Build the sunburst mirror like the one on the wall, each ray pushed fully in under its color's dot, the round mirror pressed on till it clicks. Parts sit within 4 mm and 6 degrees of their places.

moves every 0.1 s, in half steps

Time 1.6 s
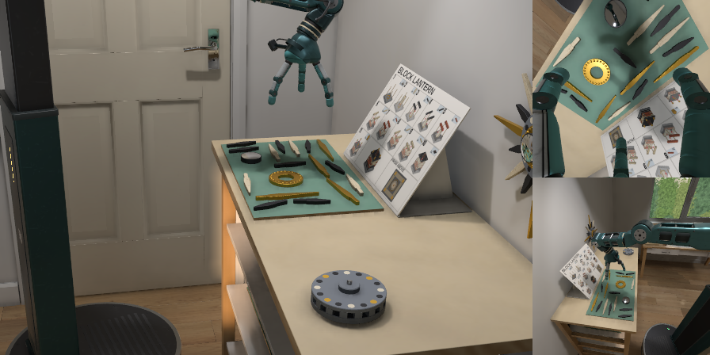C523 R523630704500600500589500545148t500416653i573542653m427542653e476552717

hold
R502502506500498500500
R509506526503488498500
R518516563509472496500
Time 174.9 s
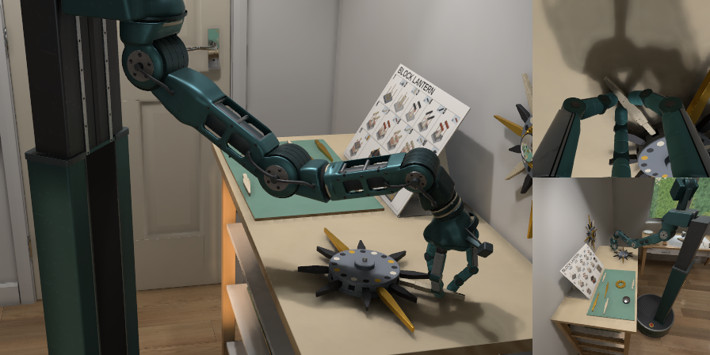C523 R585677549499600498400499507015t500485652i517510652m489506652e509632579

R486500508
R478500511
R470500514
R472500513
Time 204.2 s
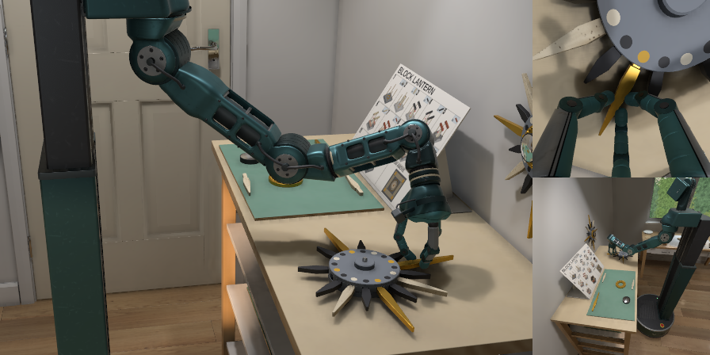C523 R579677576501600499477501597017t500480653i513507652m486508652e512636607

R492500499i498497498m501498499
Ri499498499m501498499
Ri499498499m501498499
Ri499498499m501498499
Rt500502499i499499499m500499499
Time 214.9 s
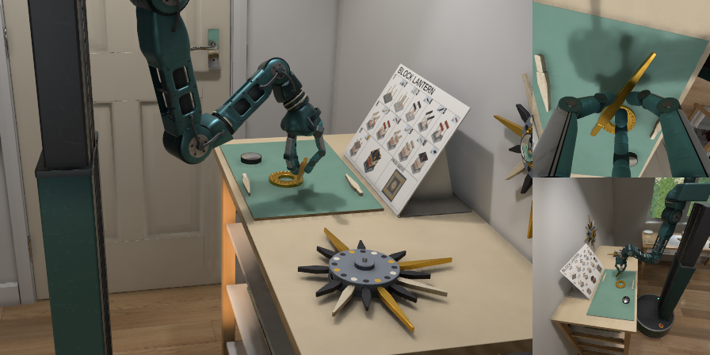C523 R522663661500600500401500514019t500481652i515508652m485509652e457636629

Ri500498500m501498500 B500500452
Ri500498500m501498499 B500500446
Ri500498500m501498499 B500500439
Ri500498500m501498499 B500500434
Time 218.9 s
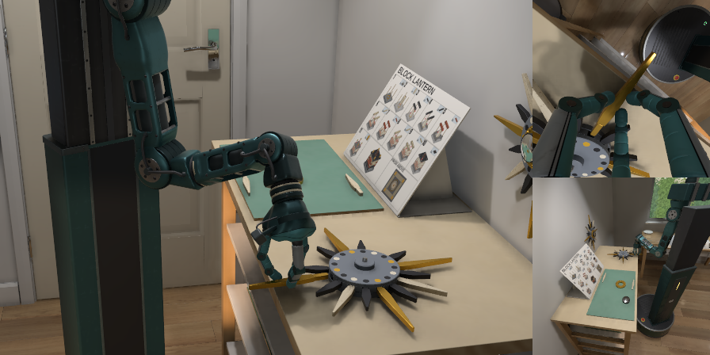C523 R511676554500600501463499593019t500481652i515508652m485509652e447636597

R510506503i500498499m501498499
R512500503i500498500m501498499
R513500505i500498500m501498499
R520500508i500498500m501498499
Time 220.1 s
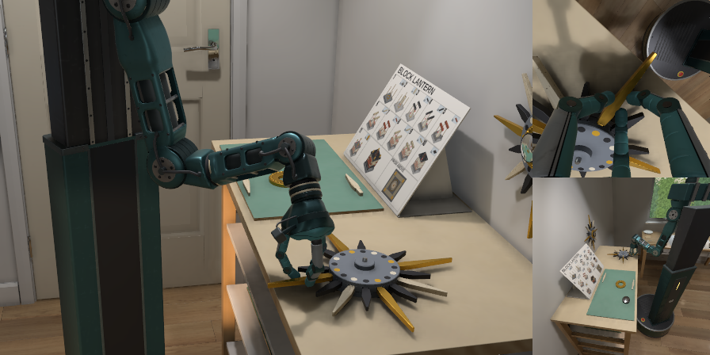C523 R520677557500600500463500593019t500481652i515509652m485508652e453635595

Rt500501500i500499500m500499500
R502498499t500499500
R500488500i501501500m499501500
R500474500t500501499i499500500m499500500
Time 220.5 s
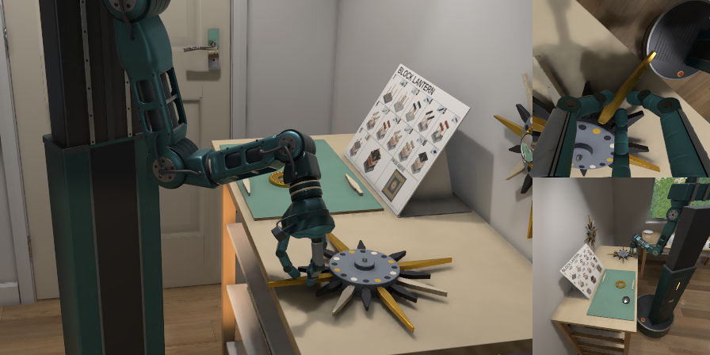C523 R520675557501600501463500593021t500479653i515509652m485509652e453635595

R507466513498494501500t500500499i501500500
R513462528497488502500t500497500i504502500m495503500
R523468560498478504500t500497500
R535480593500468503500m496502500
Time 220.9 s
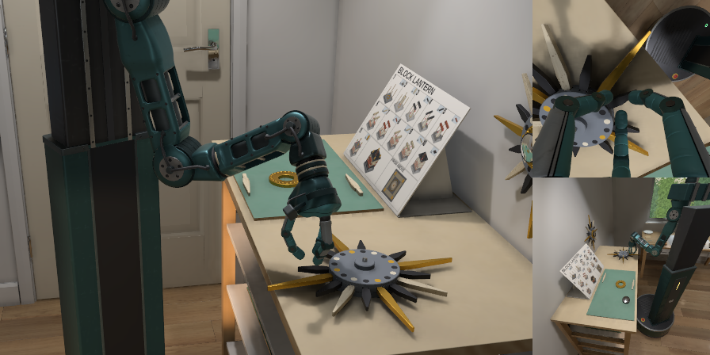C523 R524668566499600499452501588027t500477652i518511652m481511652e456635596

R541490613502462503500
R543494619502458503500
R543496622502458503500
R540498621504460502500
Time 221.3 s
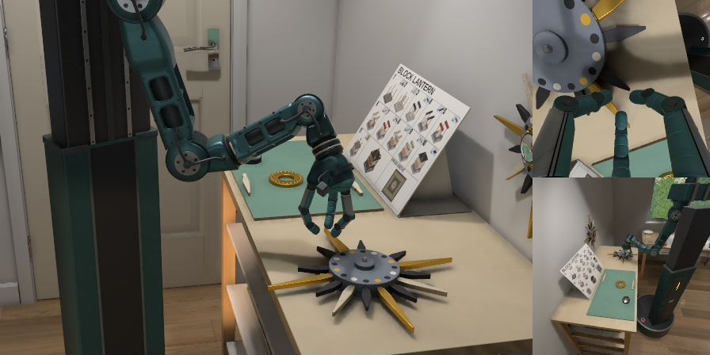C523 R533667592497600499428499569029t500477652i519511652m480511652e460634601

R538500622504460502500
R538500622503460500500
R537498624503460500500
R534498623503462500500
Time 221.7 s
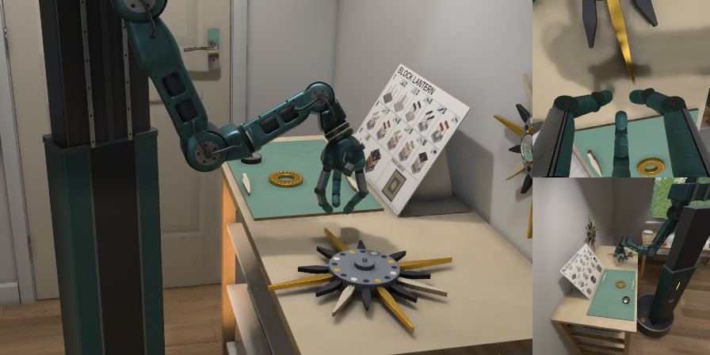C523 R541667619496600499411497544029t500477652i519511652m480511652e467631609

R532498624502462499500
R531496623502464499500
R530496624502466499500
R530494624502466499500
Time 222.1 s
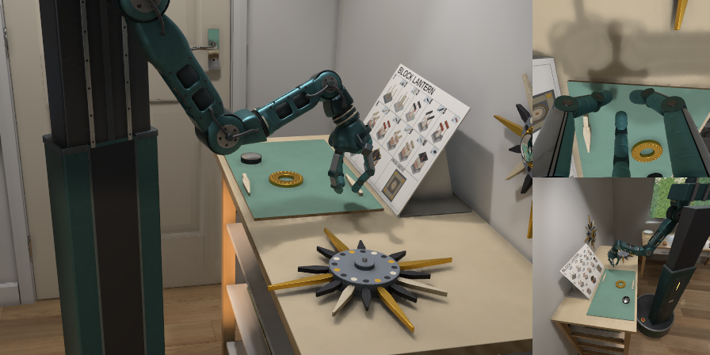C523 R548666646496600498402497519029t500477652i519511652m480511652e475626620

R528494625502466499500
R524492623503466498500
R519490619505468497500
R518490610504472495500
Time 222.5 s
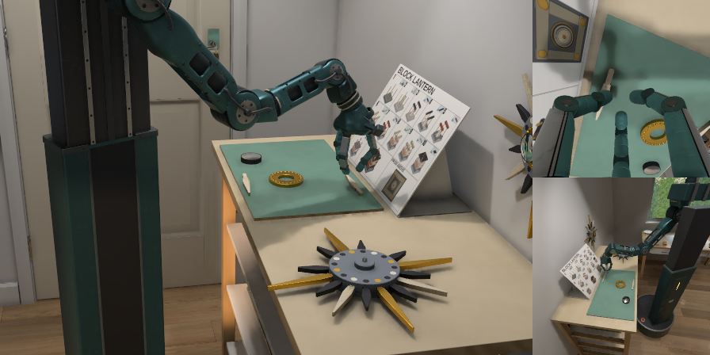C523 R553664672498600498400498494029t500477652i519511652m480511652e483617633

R514492586504478495500
R509494557503486498500
R504496529503494498500
R501498509502498499500
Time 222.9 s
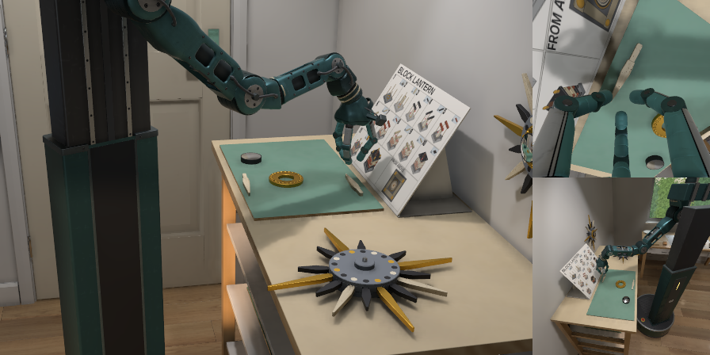C523 R555663683500600500401500485029t500477652i519511652m480511652e486610640

hold
hold
hold
hold
R499516498
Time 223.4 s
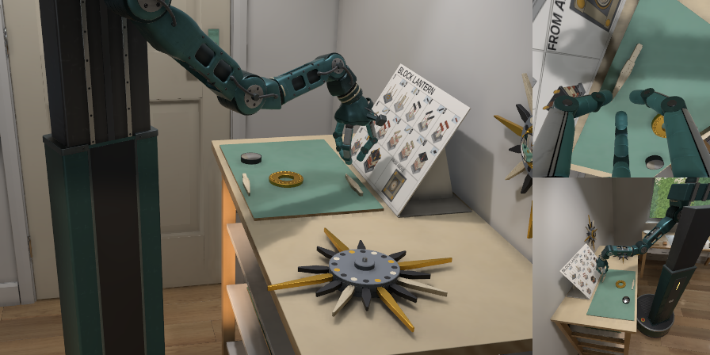C523 R555663683500600500401500485029t500477652i519511652m480511652e486610640

R499536498
R498558497
R500568497
R499556498502502499500
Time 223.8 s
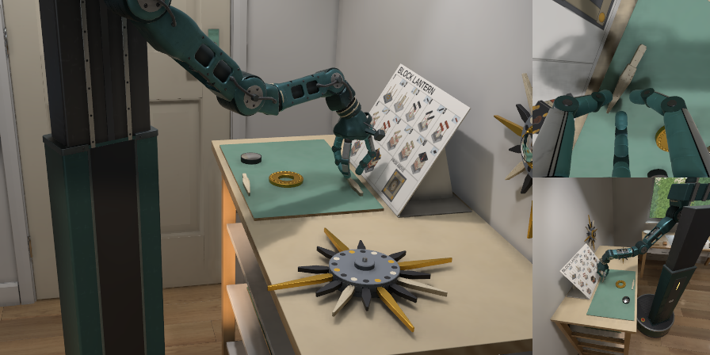C523 R555675683500600500401500485029t500477652i519511652m480511652e486610640

R500532500
R500516500500500500500
hold
Ri501500501
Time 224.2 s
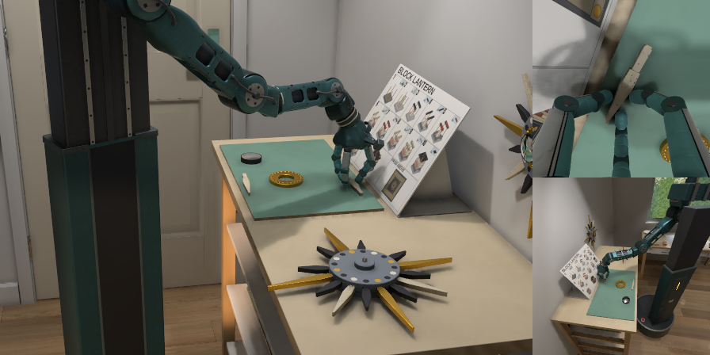C523 R555679683500600500401500486028t500477652i519511652m481511652e487609640

Rt500502501i499499501m501499501
Rt500504500i497498500m503498500
Rt500504500i496498500m504498500
Rt500505500i496497500m504497500
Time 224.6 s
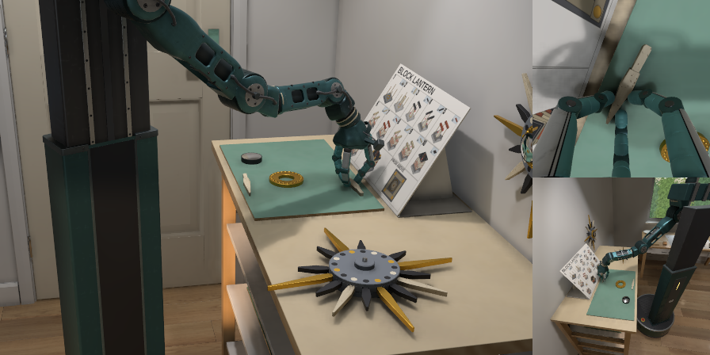C523 R555679683500600500401500486022t500481652i517510652m483510652e487609640

Rt500504500i496498500m504498500
Rt500499500i496498500m504498500
R497504500i495497500m499500500
hold
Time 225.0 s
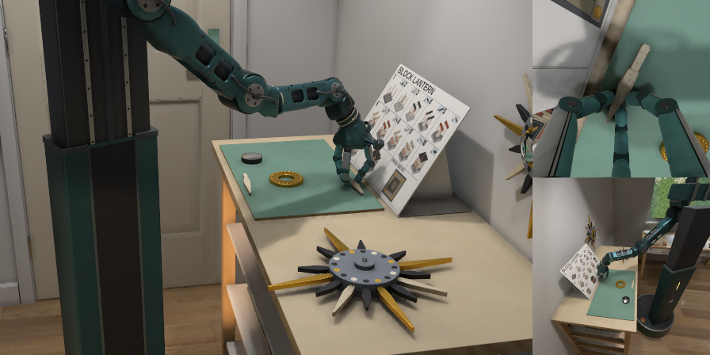C523 R555678683500600500401500486018t500480653i513508653m485509653e486610640

Ri498499500
Rt500505498i498499498m505497498
hold
hold
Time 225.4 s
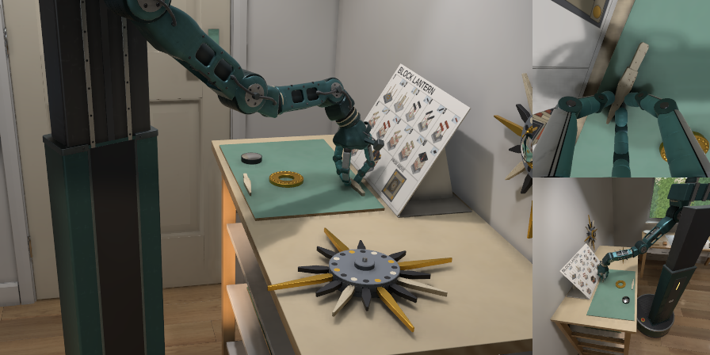C523 R555679683500600500401500486016t500481652i512507652m487508652e486610640

Rt500503499i498499499m502499499
Ri498498499m501499500
Ri498498499
R499500498
R500486500i499498499
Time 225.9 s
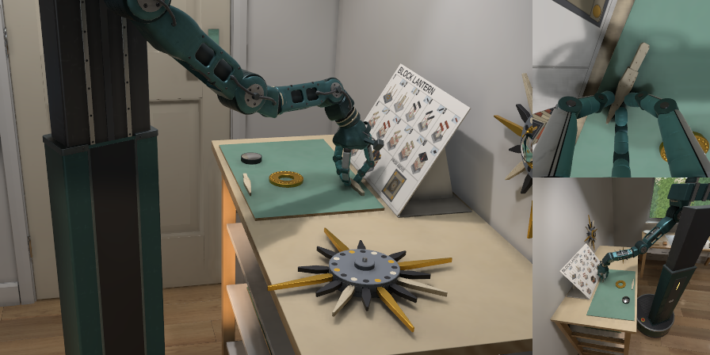C523 R555679683500600500401500486016t500481652i512507652m487508652e486610640

R501472494500502500500i499498499
R508462470501510502500i499498499m501499499
R515464435500520503500i500498500m501499499
R522470403498528504500i500498500m501499499
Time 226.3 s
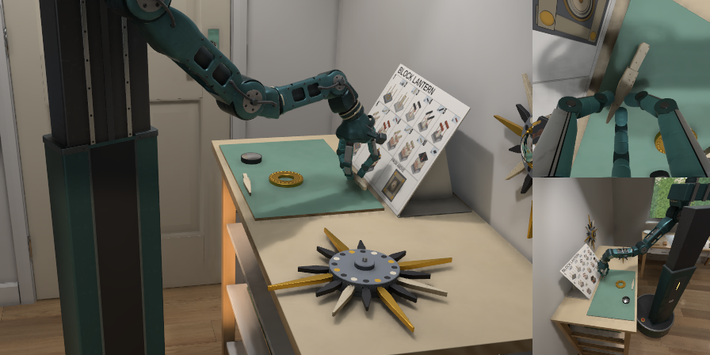C523 R557672676499600500400499493016t500480652i512507652m487507652e486613636

R524478382496532505500i500498500m500499500
R524486372498534504500i499497499m500499500
R523488370497534502500i499497499m500498500
R521488367497532502500i499497499m500498499
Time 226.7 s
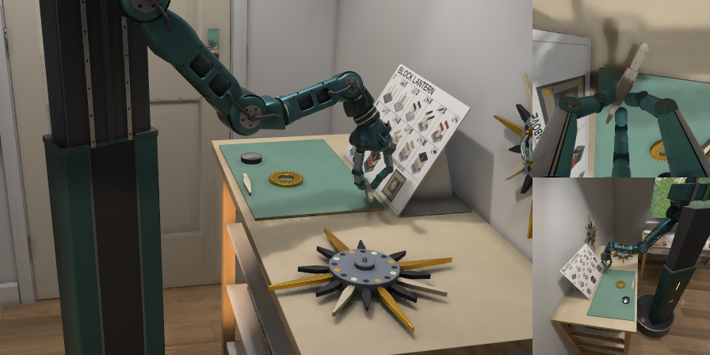C523 R561668649497600499402497518016t500480652i512507652m487508652e487617625

R517488370498532501500i499497499m500498499
R517488370499532498500i499498499m500498499
R514490372499532498500i499498499m500498500
R510490377499530498500i499498499m500498500
